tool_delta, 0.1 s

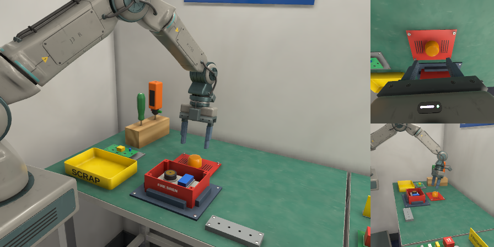R 45 395 876, -8 98 -19, 91 0 -41, 70. Base. Camera 486, 1 35 94, 100 -4 0

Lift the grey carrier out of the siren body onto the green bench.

R483499483503502515500 B500500500
